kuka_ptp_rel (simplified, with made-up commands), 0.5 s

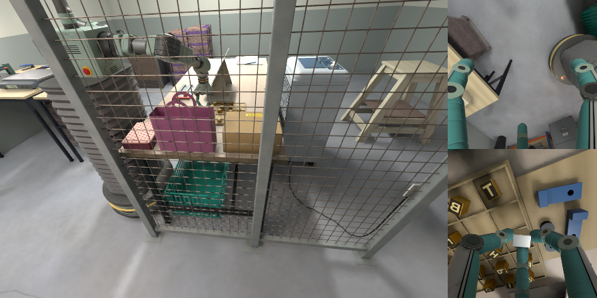R joints 82 122 -110 114 -118 74 108, 112 -600 68, 0 0 -100, 71 70 0, 21, tips 0 -22 146, 16 11 146, -11 7 143. L joints 92 -15 76 97 -46 -131 55, 467 414 270, 0 0 -100, 0 -100 0, 142, tips 0 82 147, 71 -41 147, -71 -41 147. Torso joints 355. Base. Camera -905 -906 579, 76 16 -63, 17 -98 -5

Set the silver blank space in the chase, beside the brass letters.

R: PTP_REL {A1 3.37, A2 -16.60, A3 -1.29, A4 12.28, A5 -9.86, A6 6.84, A7 21.81}
R: GRIP(5.4)
R: SET_thumb({thumb_x 0.0, thumb_y 1.7, thumb_z -1.0})
L: PTP_REL {A1 0.03, A2 -0.03, A3 -0.03, A4 0.09, A5 -0.01, A6 -0.03, A7 -0.05}
